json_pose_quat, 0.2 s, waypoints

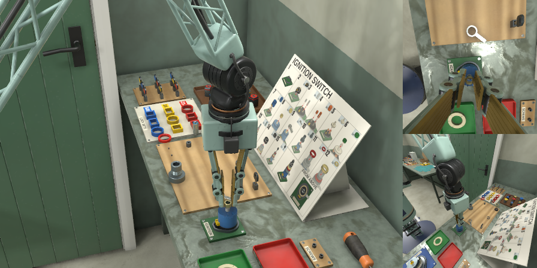R 679 275 92, 0 0 -100, 98 -21 0, 18. Base. Camera 348 -676 938, 23 80 -55, 96 -28 -2
{"arm": {"position": [0.679, 0.275, 0.092], "rotation": [0.000, -0.779, -0.627, -0.001], "gripper": 0.018}, "base": [0.000, 0.000, 0.000]}

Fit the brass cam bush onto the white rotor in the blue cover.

{"arm": {"position": [0.679, 0.275, 0.090], "rotation": [-0.001, -0.780, -0.626, -0.001], "gripper": 0.016}}
